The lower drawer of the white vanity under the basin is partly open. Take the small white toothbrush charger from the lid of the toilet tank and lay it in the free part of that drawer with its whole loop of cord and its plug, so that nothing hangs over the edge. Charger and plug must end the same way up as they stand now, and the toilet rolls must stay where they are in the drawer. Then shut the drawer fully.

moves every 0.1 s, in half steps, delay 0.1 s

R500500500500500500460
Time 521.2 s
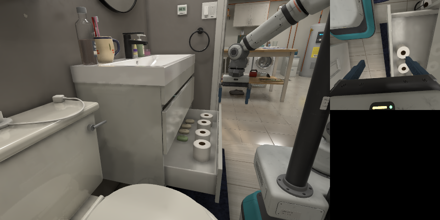C521 R581571451500600500404501528110e631465388

R490498492500500500460
R478496482500500503460
R459494464501498504500
R446492449503496506460
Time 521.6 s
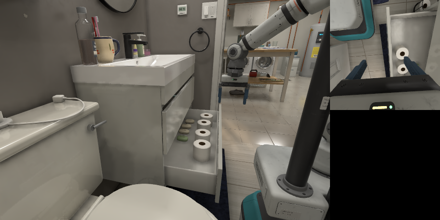C521 R577570448499600500404499528092e631465387

R431490436501496507460
R421490429501496507460
R414488424501496507460
R412488421500496508461
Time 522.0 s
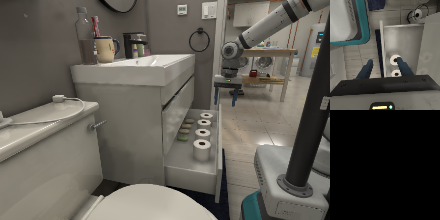C521 R564569436496600502403495526061e631465384

R413488422500496508500
R413488422501496510500
R413488422501496510500
R412488421500496508500
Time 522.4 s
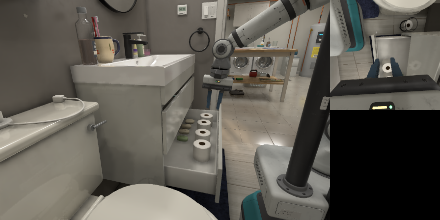C521 R547566420490599503403490523026e628465382

R412488421500496508500
R412488421501496510500
R413486422501496510500
R411488424500496508500
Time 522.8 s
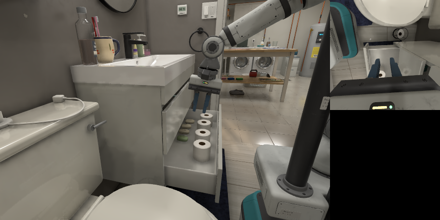C521 R527563403484599504403483520026e619466380

R408486429501496510500
R402486435502496511500
R398484444501496513500
R392482456501496516500
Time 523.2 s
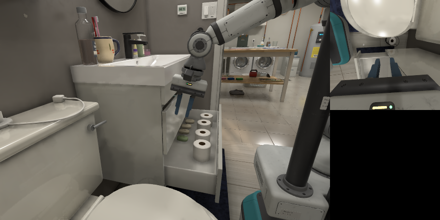C521 R508561389477597504404477517026e608469378

R387480468502496517500
R384478476503496519500
R380480488502496520500
R380478496502496520500
